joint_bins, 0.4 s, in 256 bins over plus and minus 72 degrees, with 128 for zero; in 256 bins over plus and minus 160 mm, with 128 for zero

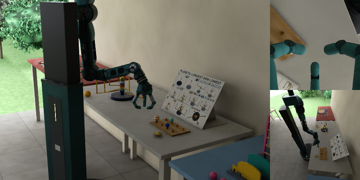R joints 61 -4 110 -16 -70 -155, 222 -306 111, 1 1 -100, -9 100 1, 39, tips 0 -28 136, 24 14 136, -24 14 136. Torso joints 772. Base. Camera -1252 -1479 769, 73 62 -28, 65 -76 0

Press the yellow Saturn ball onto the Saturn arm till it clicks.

147 148 96 132 142 122 67 128 128 128 128 128 128 128 128 128 128 128 128 128
